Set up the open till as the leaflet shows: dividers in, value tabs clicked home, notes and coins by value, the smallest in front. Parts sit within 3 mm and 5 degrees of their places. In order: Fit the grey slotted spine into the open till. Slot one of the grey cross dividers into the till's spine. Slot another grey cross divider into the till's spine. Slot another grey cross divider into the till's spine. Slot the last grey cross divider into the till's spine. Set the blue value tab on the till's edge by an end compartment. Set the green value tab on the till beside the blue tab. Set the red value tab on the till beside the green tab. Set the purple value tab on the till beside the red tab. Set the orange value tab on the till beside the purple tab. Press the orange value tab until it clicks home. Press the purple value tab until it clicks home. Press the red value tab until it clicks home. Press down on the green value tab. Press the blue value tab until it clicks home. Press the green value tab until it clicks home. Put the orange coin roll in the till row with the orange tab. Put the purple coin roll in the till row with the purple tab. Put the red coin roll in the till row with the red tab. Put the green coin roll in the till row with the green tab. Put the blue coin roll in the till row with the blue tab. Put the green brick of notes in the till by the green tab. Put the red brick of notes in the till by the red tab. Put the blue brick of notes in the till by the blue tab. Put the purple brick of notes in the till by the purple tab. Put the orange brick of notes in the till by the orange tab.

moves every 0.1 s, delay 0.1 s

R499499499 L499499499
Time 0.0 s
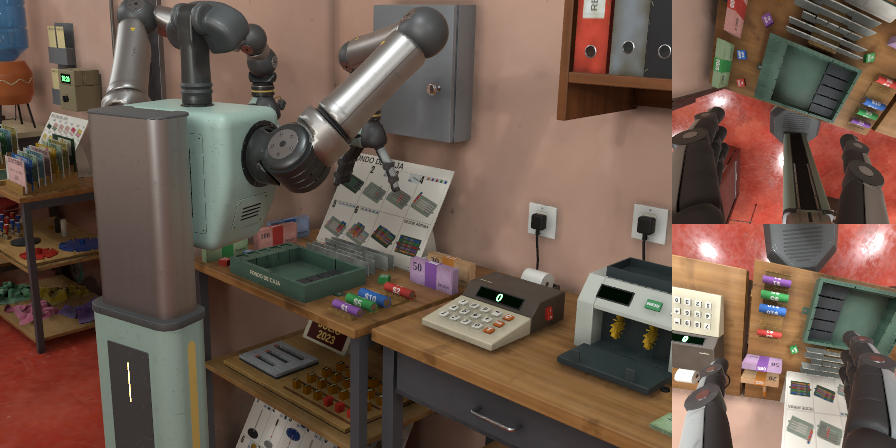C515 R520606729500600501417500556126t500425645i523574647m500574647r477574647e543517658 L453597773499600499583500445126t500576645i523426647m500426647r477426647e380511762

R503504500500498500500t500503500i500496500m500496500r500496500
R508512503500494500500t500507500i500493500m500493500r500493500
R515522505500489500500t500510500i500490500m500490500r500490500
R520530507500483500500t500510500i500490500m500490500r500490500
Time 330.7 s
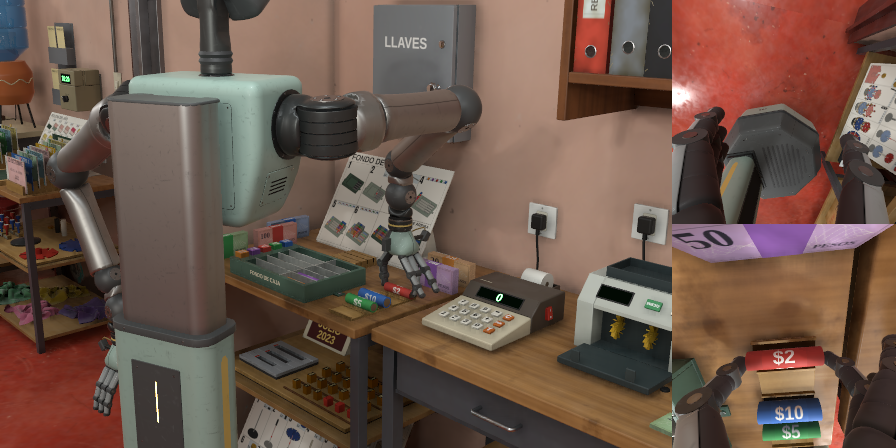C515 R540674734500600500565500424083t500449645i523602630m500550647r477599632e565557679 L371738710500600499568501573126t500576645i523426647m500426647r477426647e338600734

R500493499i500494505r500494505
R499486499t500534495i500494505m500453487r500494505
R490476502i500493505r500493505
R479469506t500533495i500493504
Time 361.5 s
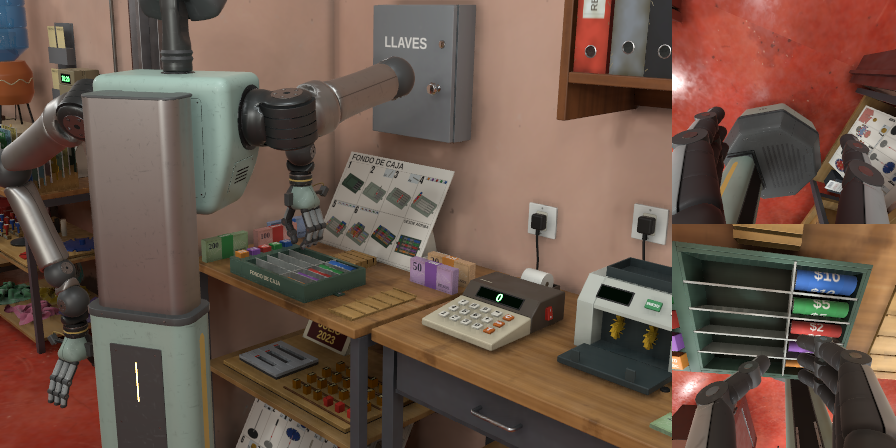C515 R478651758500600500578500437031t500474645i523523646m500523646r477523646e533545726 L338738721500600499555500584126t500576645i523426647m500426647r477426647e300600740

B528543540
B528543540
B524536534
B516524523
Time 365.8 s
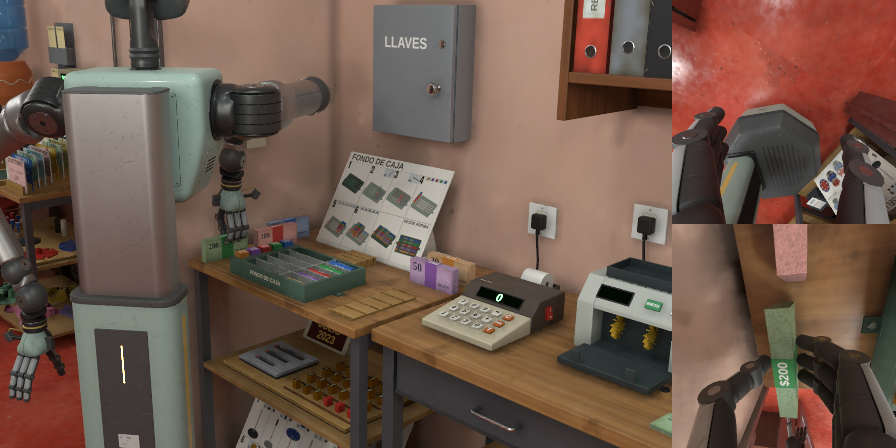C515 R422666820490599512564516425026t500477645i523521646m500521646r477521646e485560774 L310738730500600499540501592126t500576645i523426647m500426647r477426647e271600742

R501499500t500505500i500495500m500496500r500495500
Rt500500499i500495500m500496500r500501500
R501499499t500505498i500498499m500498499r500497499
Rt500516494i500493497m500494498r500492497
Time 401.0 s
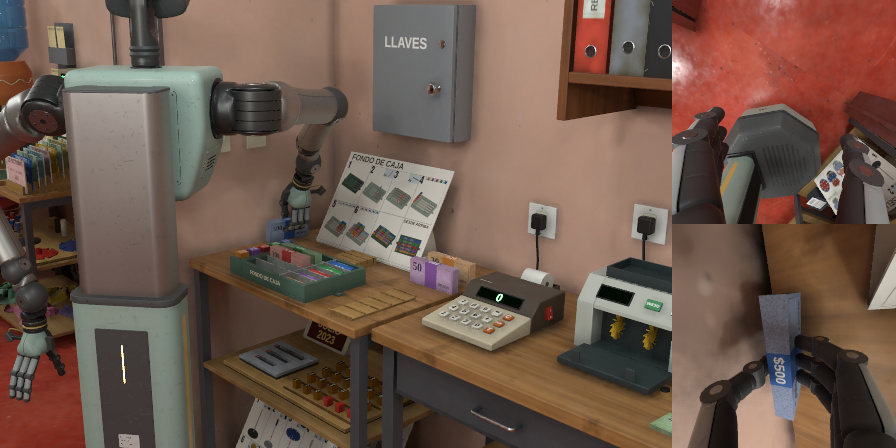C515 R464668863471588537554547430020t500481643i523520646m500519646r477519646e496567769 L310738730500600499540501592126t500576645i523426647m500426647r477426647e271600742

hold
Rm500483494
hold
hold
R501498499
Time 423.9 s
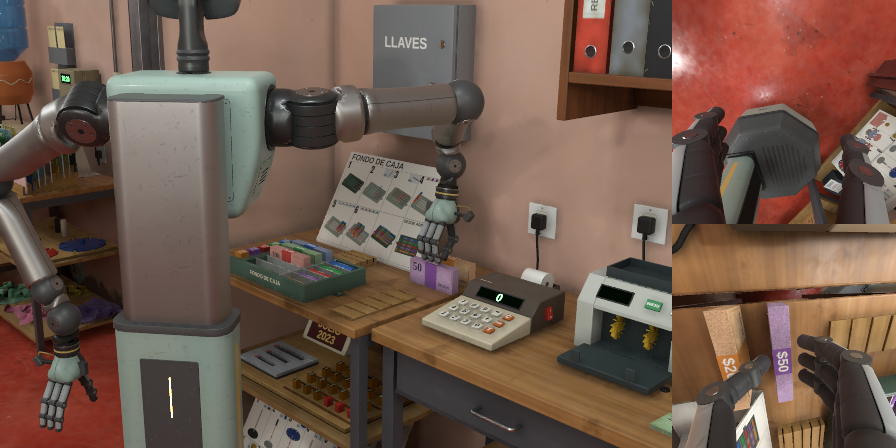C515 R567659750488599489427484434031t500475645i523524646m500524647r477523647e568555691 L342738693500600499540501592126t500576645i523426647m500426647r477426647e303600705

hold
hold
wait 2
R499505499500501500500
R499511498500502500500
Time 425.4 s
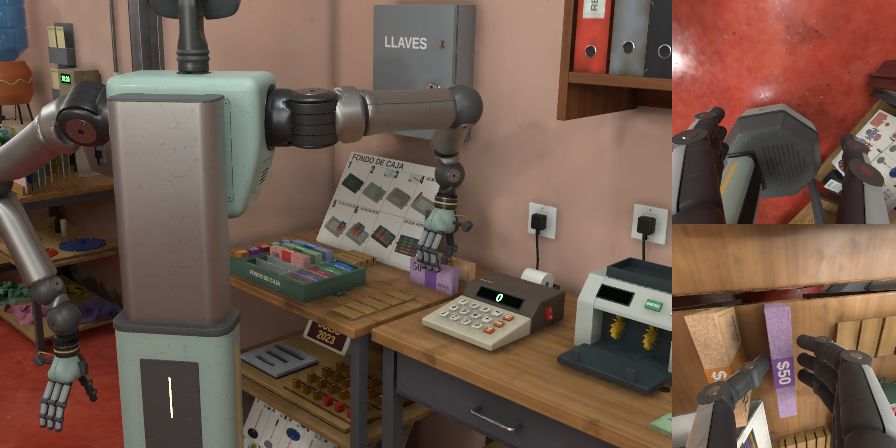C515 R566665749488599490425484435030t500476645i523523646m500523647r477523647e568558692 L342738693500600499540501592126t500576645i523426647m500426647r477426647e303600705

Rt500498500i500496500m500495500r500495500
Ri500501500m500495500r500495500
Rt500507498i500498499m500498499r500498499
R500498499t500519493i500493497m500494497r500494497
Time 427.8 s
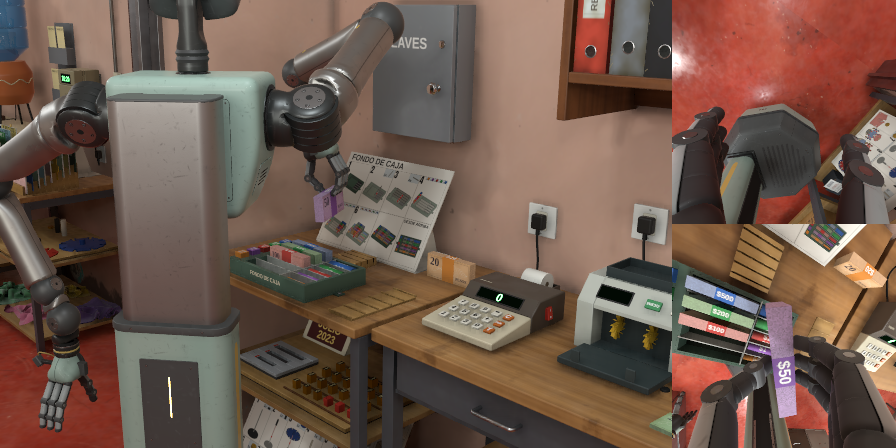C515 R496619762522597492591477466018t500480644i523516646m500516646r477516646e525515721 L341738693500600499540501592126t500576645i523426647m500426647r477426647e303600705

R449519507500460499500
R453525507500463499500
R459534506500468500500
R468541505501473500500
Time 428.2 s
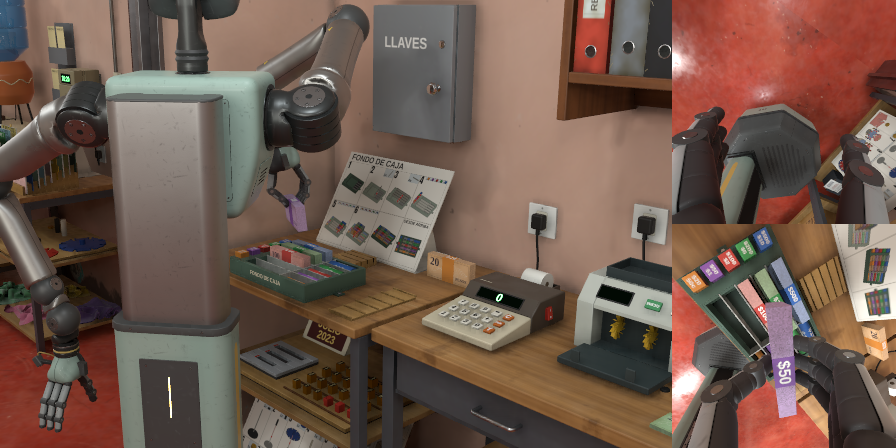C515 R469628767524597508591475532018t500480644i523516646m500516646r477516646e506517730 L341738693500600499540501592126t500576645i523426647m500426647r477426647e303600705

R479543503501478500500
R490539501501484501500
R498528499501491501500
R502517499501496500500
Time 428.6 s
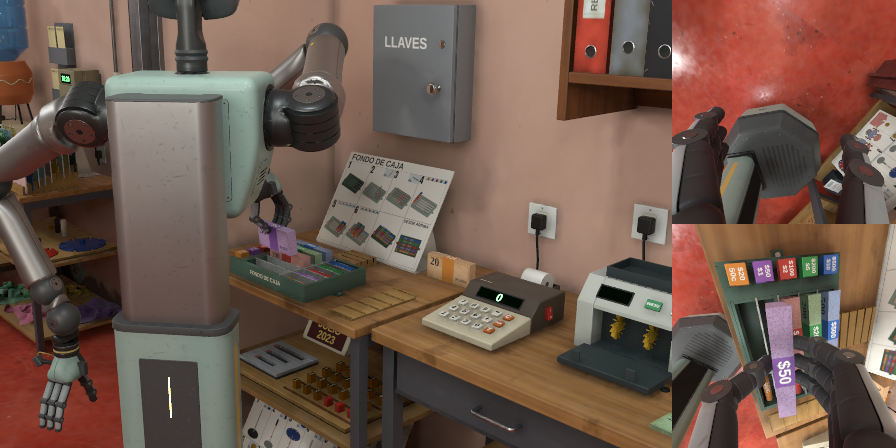C515 R459644769521597515576474559018t500480644i523516646m500516646r477516646e496528736 L341738693500600499540501592126t500576645i523426647m500426647r477426647e303600705

R501507499
hold
hold
hold
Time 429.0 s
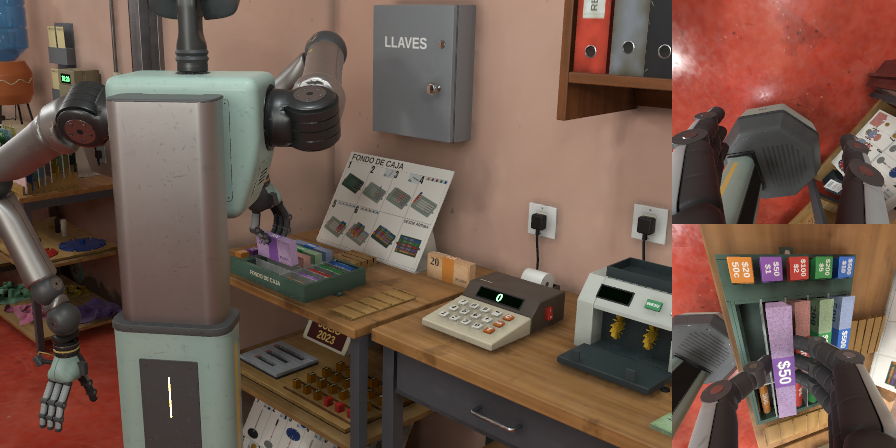C515 R458651769519597517572474564018t500480644i523516646m500516646r477516646e495531737 L341738693500600499540501592126t500576645i523426647m500426647r477426647e303600705

hold
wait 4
R502498499
hold
hold
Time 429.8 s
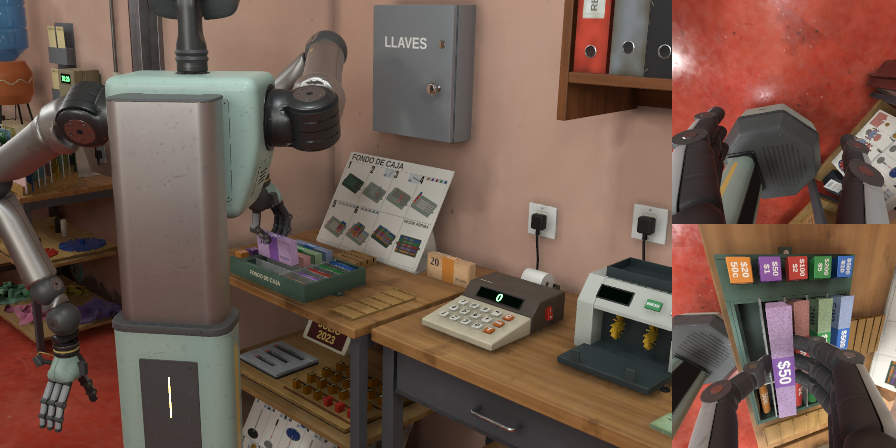C515 R459651769519597517573474564018t500480644i523516646m500516646r477516646e496531737 L341738693500600499540501592126t500576645i523426647m500426647r477426647e303600705

R501499498
Rt500525489i500485495
hold
R501501498
R501504498
R501505498
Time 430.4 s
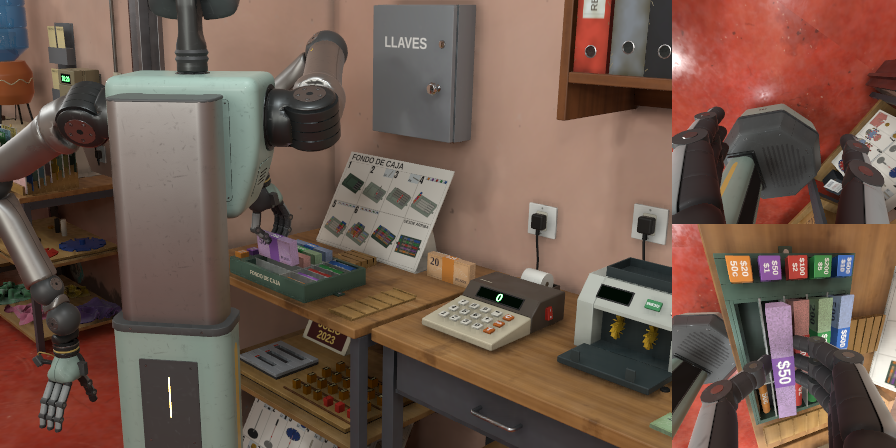C515 R459651769519597517573474564018t500480644i523516646m500516646r477516646e496531737 L341738693500600499540501592126t500576645i523426647m500426647r477426647e303600705

R501504498
R500503499
R500504499
R501504499
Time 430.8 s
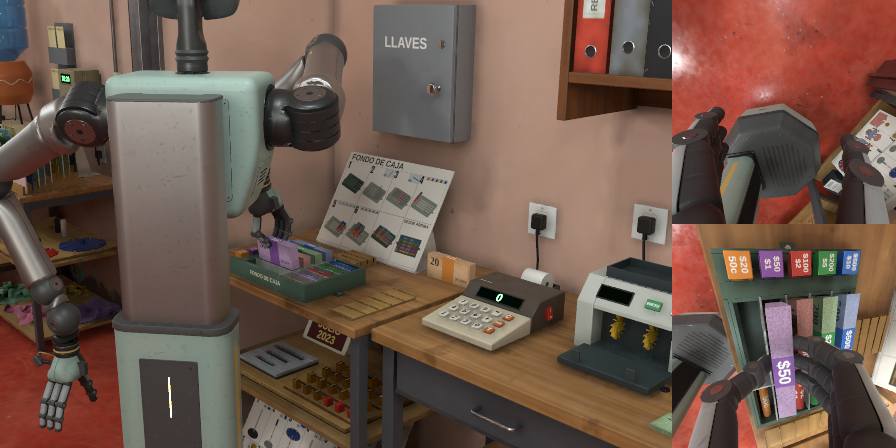C515 R459654769520597517573474564018t500480644i523516646m500516646r477516646e495533738 L341738693500600499540501592126t500576645i523426647m500426647r477426647e303600705

R501504498
R501504498
R501505499
R500504499
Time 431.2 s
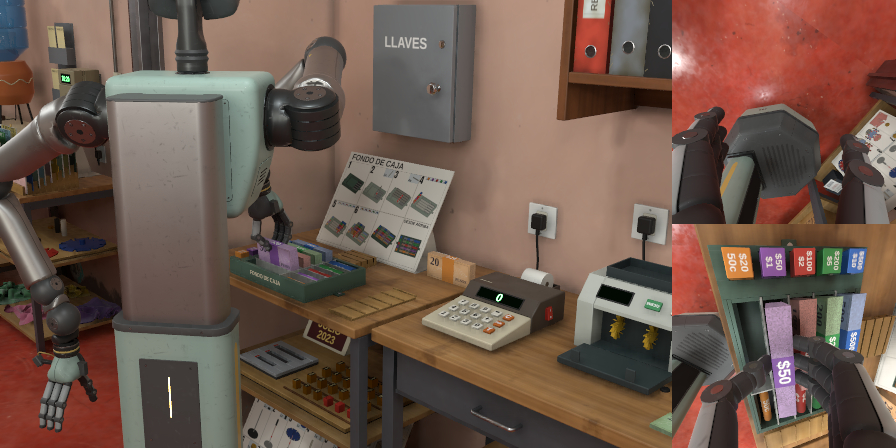C515 R459656769520597517573474564018t500480644i523516646m500516646r477516646e495535739 L341738693500600499540501592126t500576645i523426647m500426647r477426647e303600705

R500504499
R501504499
R501505499e505512503
R501504499e507514503
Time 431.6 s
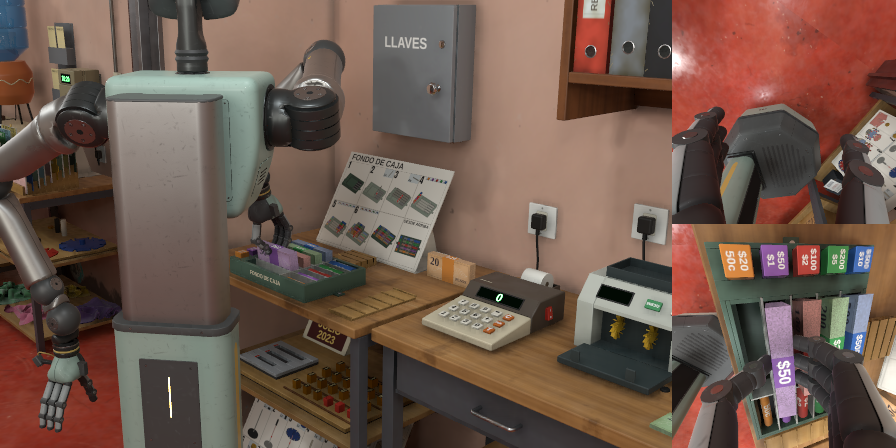C515 R459659769520597517573474564018t500480644i523516646m500516646r477516646e494536739 L341738693500600499540501592126t500576645i523426647m500426647r477426647e303600705

R501504499e505511502
R500504498500499500500e502511502
R501504498e503512502 L500499499
R501505499e503512502
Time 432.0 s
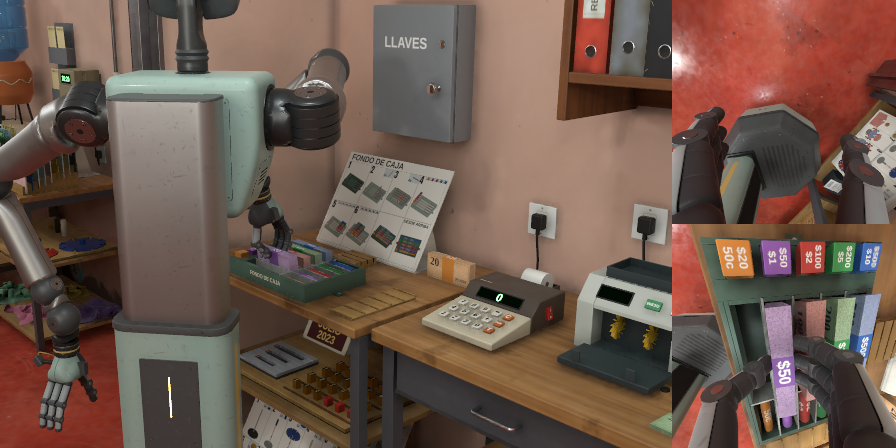C515 R459661769520597517572474564018t500480644i523516646m500516646r477516646e497542740 L341738693500600499540501592126t500576645i523426647m500426647r477426647e303600705

R501504500e504509501
R501504499
R500504498
R501499499i500485494
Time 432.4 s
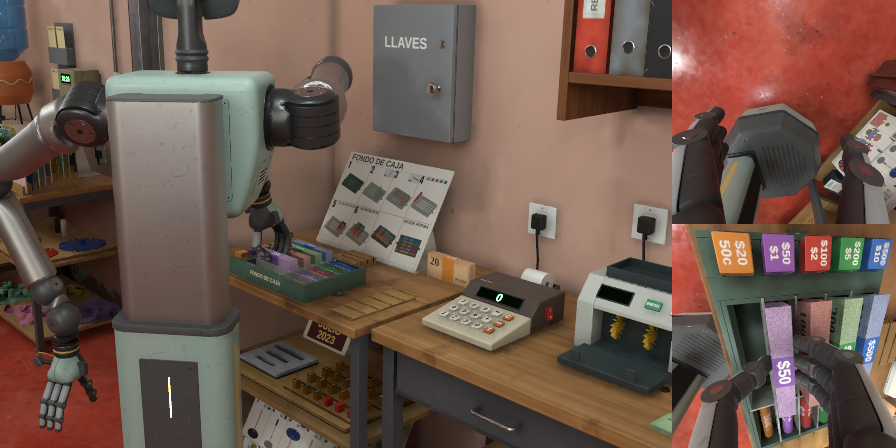C515 R459664769519597517572474564018t500480644i523516646m500516646r477516646e499546741 L341738693500600499540501592126t500576645i523426647m500426647r477426647e303600705

R501498499
R501499499
hold
hold
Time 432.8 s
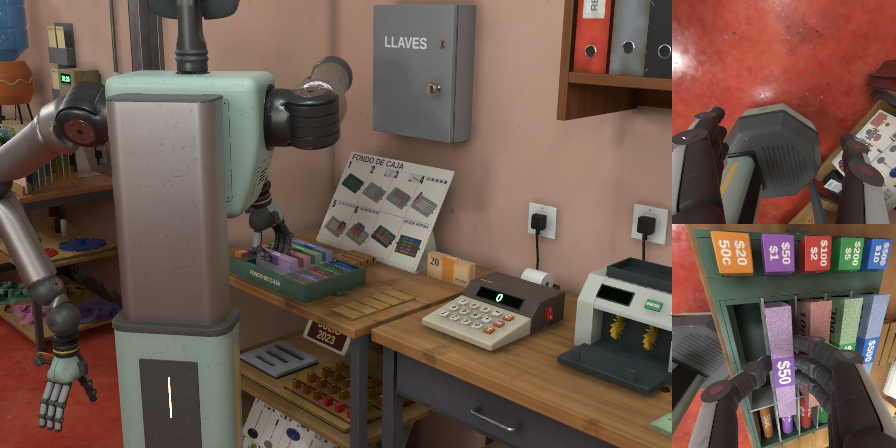C515 R459663769519597517572474564018t500480644i523516646m500516646r477516646e499546741 L341738693500600499540501592126t500576645i523426647m500426647r477426647e303600705

hold
R500500498
Rt500519492i500488495m500490496r500490496
R500501499t500507498i500496499m500497499r500496499
Rt500499500i500501500m500501500r500501500
hold
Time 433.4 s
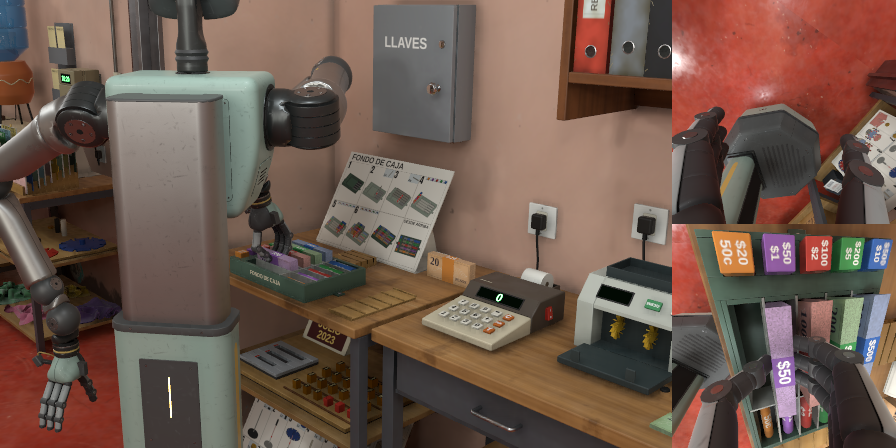C515 R459664769520597517572474564018t500480644i523516646m500516646r477516646e499546741 L341738693500600499540501592126t500576645i523426647m500426647r477426647e303600705

Rt500499500
R501500499t500499500i500501500m500501500r500501500
Rt500498500
R501495499i500501500m500501500r500501500
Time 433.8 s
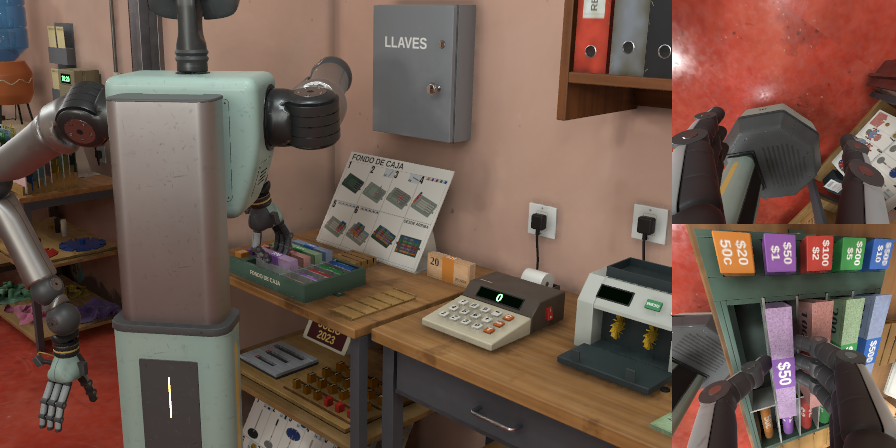C515 R459664769520597517572474564023t500478645i523518646m500518646r477518646e498546741 L341738693500600499540501592126t500576645i523426647m500426647r477426647e303600705

R501492498
R501490499t500501500
R501490499
Ri500501500m500501500r500501500
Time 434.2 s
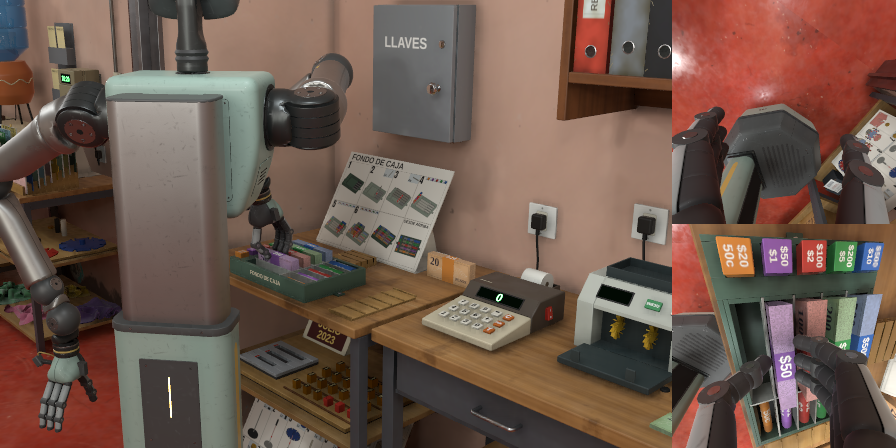C515 R459661769519597517572474564024t500477645i523519646m500519646r477519646e499544740 L341738693500600499540501592126t500576645i523426647m500426647r477426647e303600705

R501498499t500500501i500502500m500502500r500502500
Rt500499500r500503500
Rm500502500
Ri500501500
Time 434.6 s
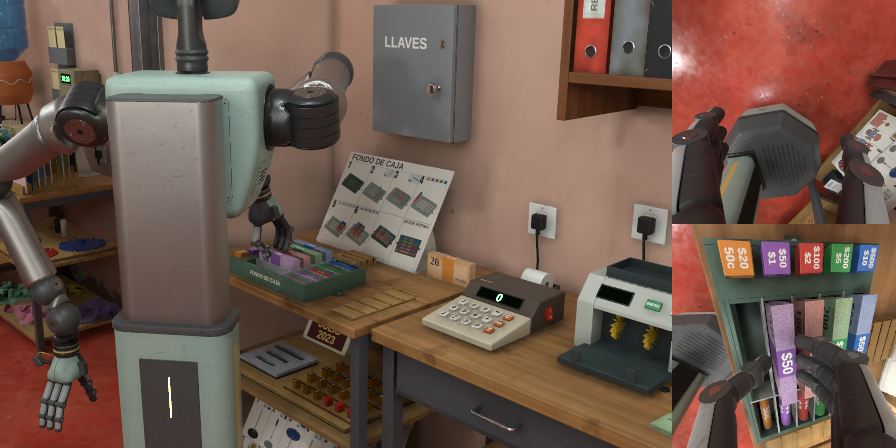C515 R459660769519597517572474564025t500477645i523520646m500520646r477521646e499543740 L341738693500600499540501592126t500576645i523426647m500426647r477426647e303600705

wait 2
R507491498500503501500t500498500i500503500m500502500r500502500
R517483498499507501500
R534483497500509500500
R547487495500512500500
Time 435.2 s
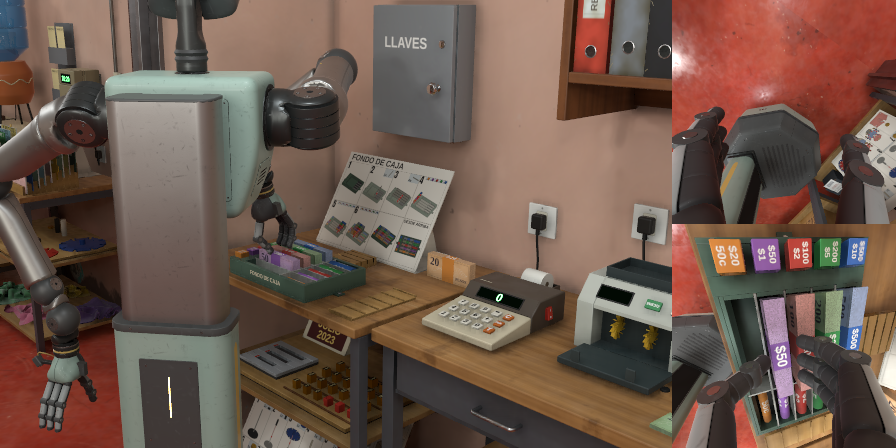C515 R462656768520597516575475561029t500475645i523523646m500523646r477523646e503541739 L341738693500600499540501592126t500576645i523426647m500426647r477426647e303600705

R550491496499525501500
R549494497499540501500
R548496497500547501500
R549497497500550501500
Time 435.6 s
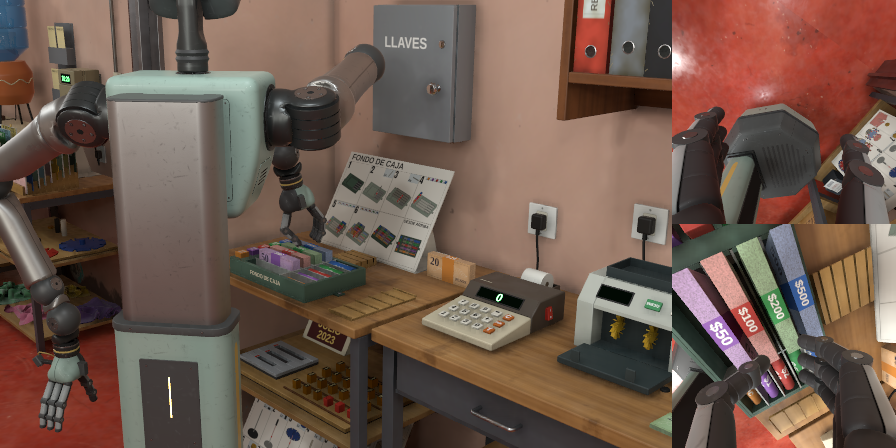C515 R483652767523597507593476528031t500475645i523524646m500523646r477524646e519539734 L342738693500600499540501592126t500576645i523426647m500426647r477426647e303600705

R553497497500551501500
R556498496500550501500
R558499496501550501500e535507479
R559499495501550501500
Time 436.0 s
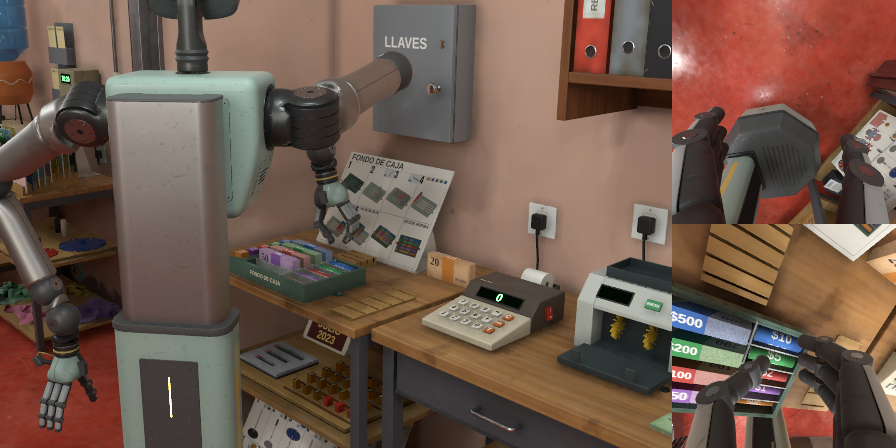C515 R506651766519598490587478456031t500475645i523524646m500523646r477524646e535543727 L341738693500600499540501592126t500576645i523426647m500426647r477426647e303600705

R559499496501549500500
R559500495501549500500
R556500496502550500500
R554501496502550500500
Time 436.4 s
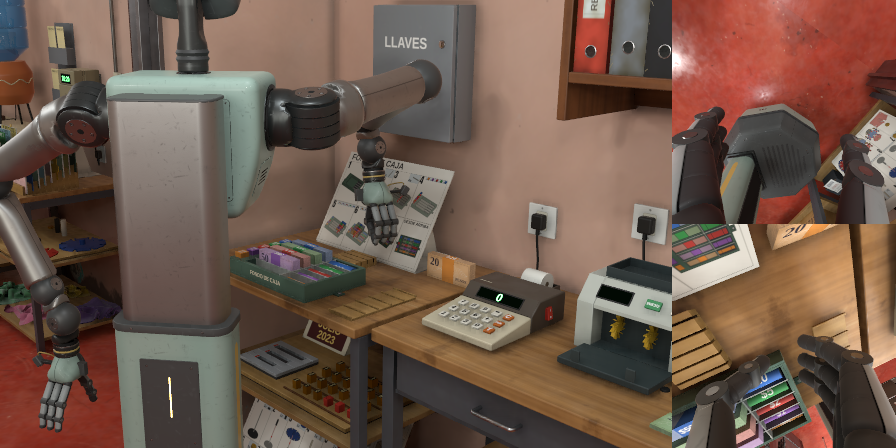C515 R532651764506598481532480407031t500475645i523524646m500523646r477524646e550547716 L341738693500600499540501592126t500576645i523426647m500426647r477426647e303600705

R553502495501550499500
R552502495501548499500
R551503495501543499500
R550505495501535498500e507507491
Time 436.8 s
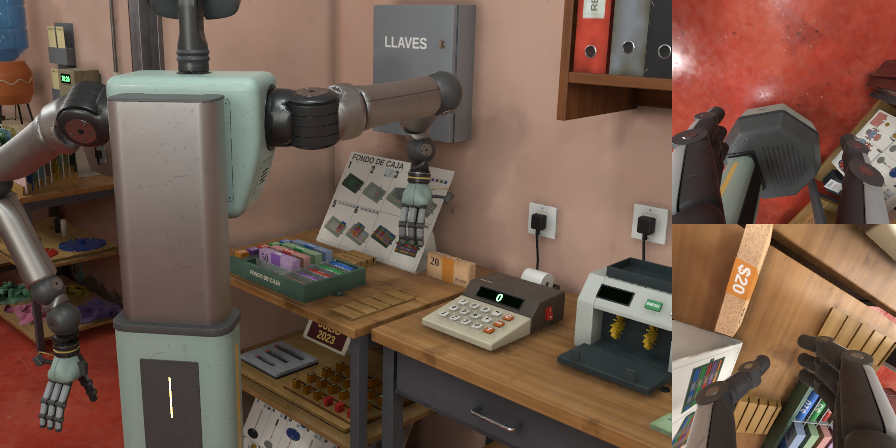C515 R555652762492598484459482411031t500475645i523524646m500523646r477524646e560552706 L342738693500600499540501592126t500576645i523426647m500426647r477426647e303600705

R547508496501523498500
R543510497501513499500
R527512497501506499500
R511512498501503499500
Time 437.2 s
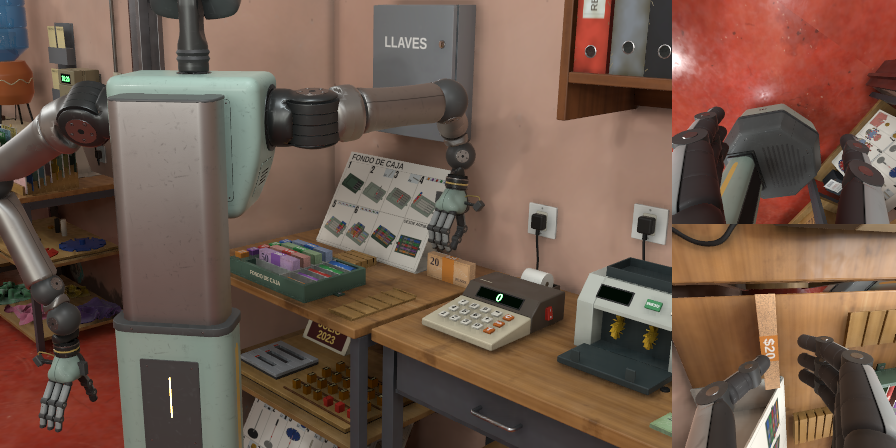C515 R576656760488599489427483433031t500475645i523524646m500523646r477524646e561557704 L342738693500600499540501592126t500576645i523426647m500426647r477426647e303600705

R502507499
R499501499500500500500
hold
hold
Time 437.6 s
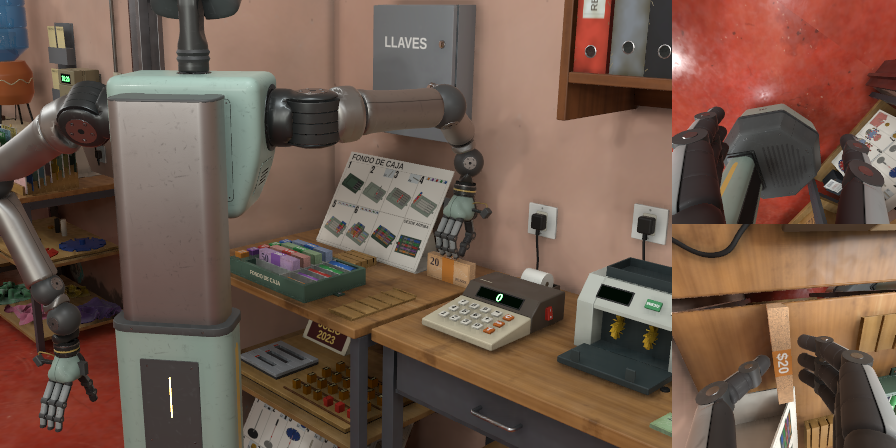C515 R579660760488599490425484435031t500475645i523524646m500523646r477524646e560559705 L342738693500600499540501592126t500576645i523426647m500426647r477426647e303600705

hold
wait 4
R498499499
hold
hold
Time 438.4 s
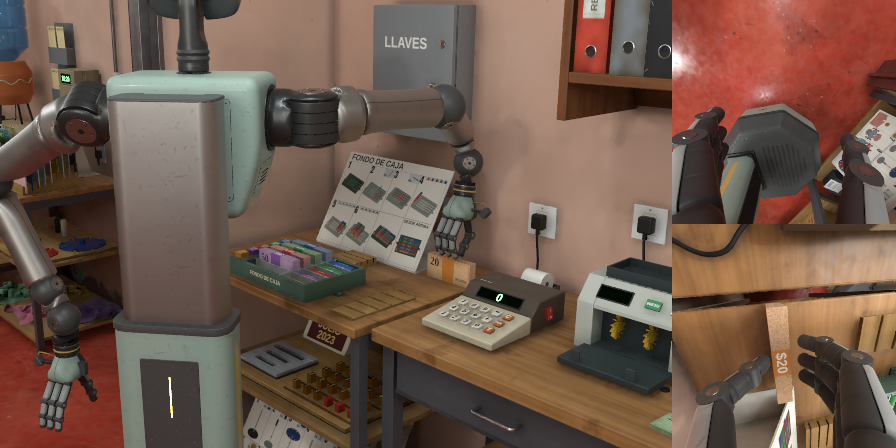C515 R579660760488599489426484435031t500475645i523524646m500523646r477524646e560559705 L342738693500600499540501592126t500576645i523426647m500426647r477426647e303600705

hold
R499505500500501500500
R499511500
R499512500500501500500
R499510500
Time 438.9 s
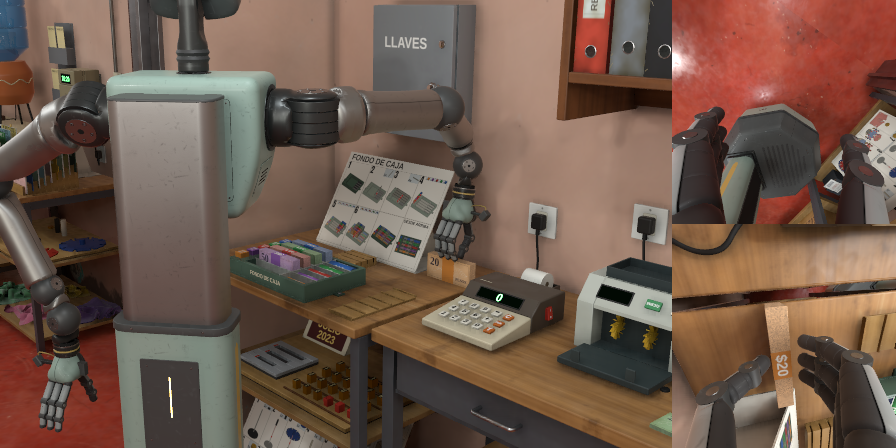C515 R579661760488599489425484436031t500475645i523524646m500523646r477524646e560560706 L342738693500600499540501592126t500576645i523426647m500426647r477426647e303600705

R499506499
L500500499
R500499498
hold
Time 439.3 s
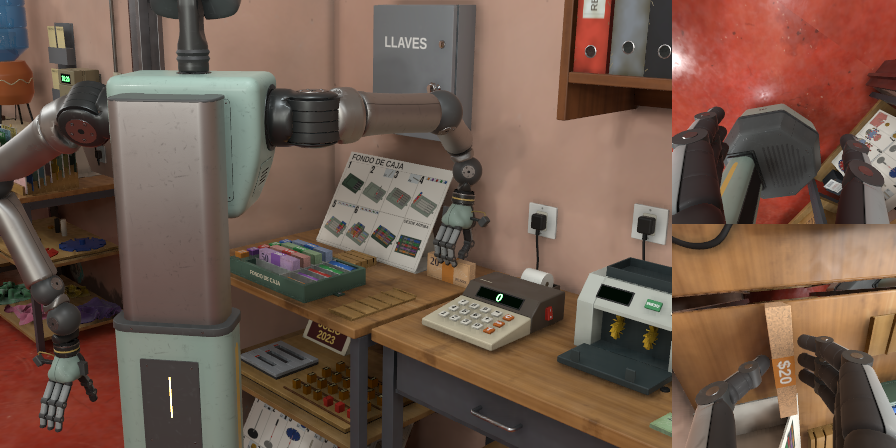C515 R579665760487599489425484436031t500475645i523524646m500523646r477524646e559562706 L342738693500600499540501592126t500576645i523426647m500426647r477426647e303600705

hold
hold
R498499499t500503500i500498500m500497500r500497500
R497499500t500505500i500494500m500494500r500493500
Ri500491500m500496500r500495500
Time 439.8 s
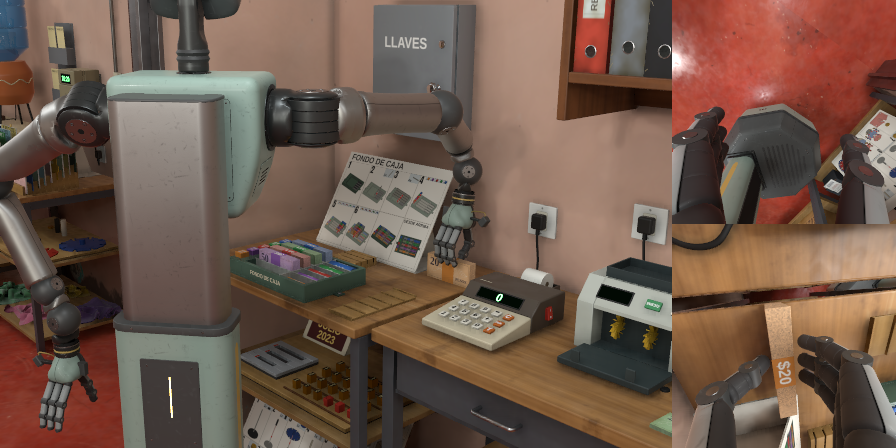C515 R579665760488599489425484436031t500475645i523524646m500523646r477524646e559562706 L342738693500600499540501592126t500576645i523426647m500426647r477426647e303600705

R498499499t500502500i500496500m500496500r500495500
Rt500499500i500496500m500496500r500495500
Ri500501500
Rt500501500m500501500r500500499
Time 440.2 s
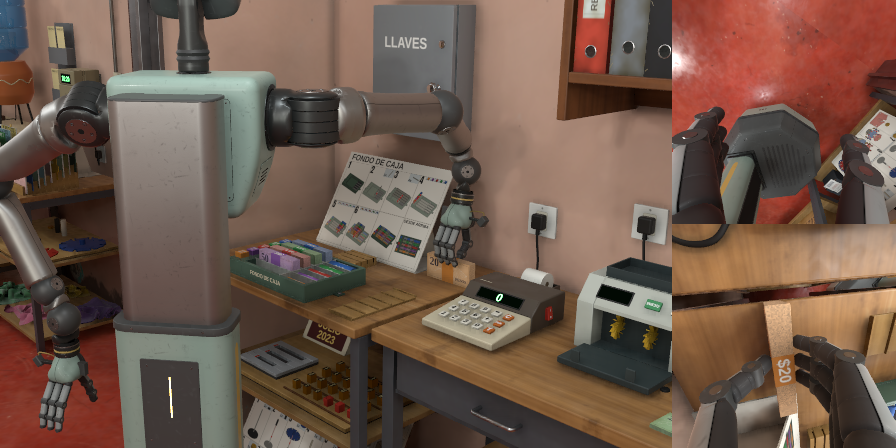C515 R578665760488599489425484436023t500477645i523518646m500518646r477518647e559562706 L342738693500600499540501592126t500576645i523426647m500426647r477426647e303600705

R500498499t500513496i500496499m500496499r500496499
R501492499500499500500t500524491i500489497m500491497r500491497
R502484498500496500500t500529487i500486495m500486495r500486495
R500468498500489500500t500526487i500486495m500486494r500485494
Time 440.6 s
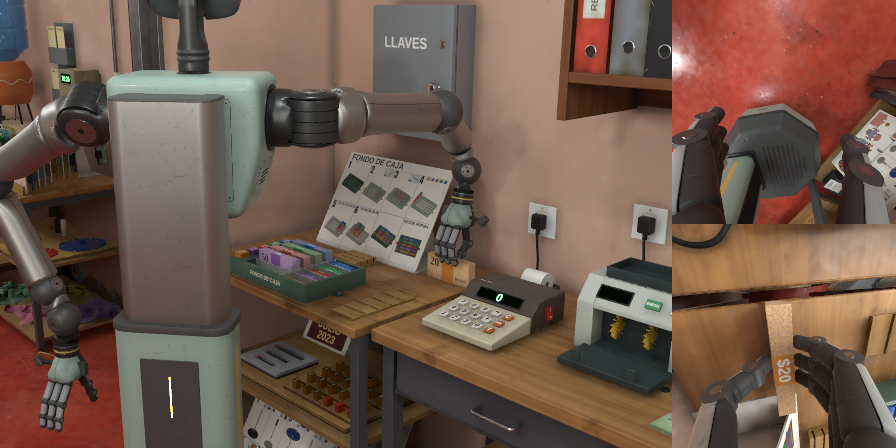C515 R578664760488599489425484436019t500480645i523517646m500517646r477517647e559562706 L342738693500600499540501592126t500576645i523426647m500426647r477426647e303600705

R496454499500481500500i500485495m500485495r500484494
R488447500500473500500t500525488r500485494
R480448500499467501500t500524489
R467460500498466501500i500486495m500486495e493470503
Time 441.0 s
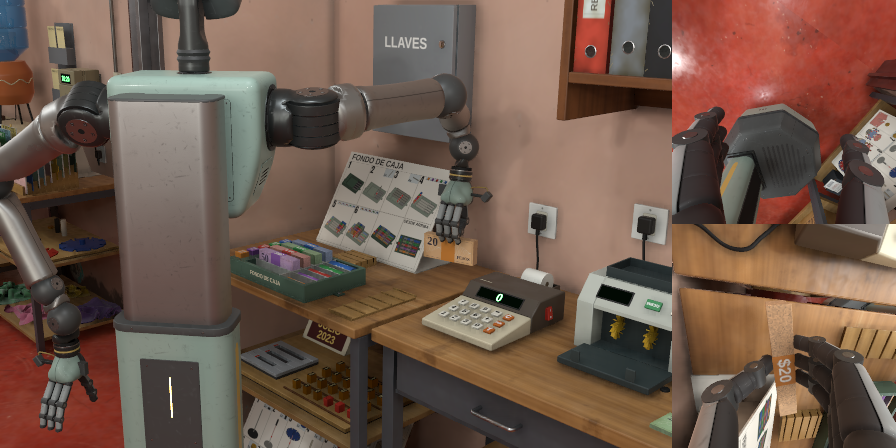C515 R577647760491599487445484418018t500481644i523517646m500517646r477517647e561551704 L342738693500600499540501592126t500576645i523426647m500426647r477426647e303600705

R455475500498468500500e492473503
R445488500499466500500t500523490r500486495e489477508
R439496500499464501500e487484512
R436498499498463501500i500487495m500487495e483488517
